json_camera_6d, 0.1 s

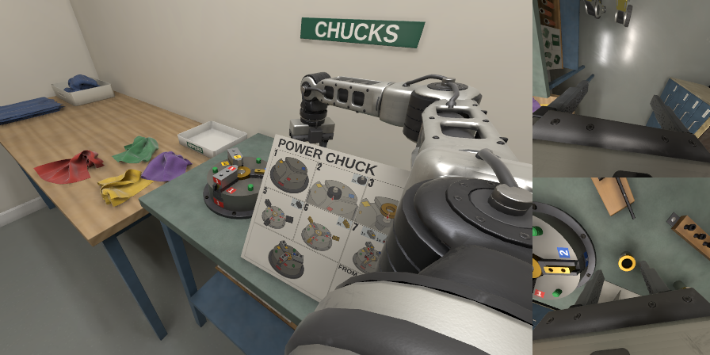R 122 -51 714, 0 81 58, 99 -8 12, 64. L -366 68 -6, 0 81 58, -61 46 -65, 110. Base. Head -53 36. Camera 1359, 0 -81 -58
{"right": {"position": [0.122, -0.051, 0.714], "rotation": [-0.144, -0.577, 0.804, 0.990, -0.085, 0.116], "gripper": 0.064}, "left": {"position": [-0.366, 0.068, -0.006], "rotation": [0.796, 0.352, -0.493, -0.606, 0.464, -0.647], "gripper": 0.110}, "base": [0.000, 0.000, 0.000], "head": [-0.918, 0.621]}

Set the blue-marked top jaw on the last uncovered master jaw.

{"right": {"position": [0.122, -0.051, 0.713], "rotation": [-0.144, -0.578, 0.803, 0.990, -0.084, 0.117], "gripper": 0.064}, "left": {"position": [-0.365, 0.068, -0.007], "rotation": [0.796, 0.354, -0.492, -0.606, 0.464, -0.647], "gripper": 0.110}, "base": [-0.056, 0.000, 0.000], "head": [-0.918, 0.620]}
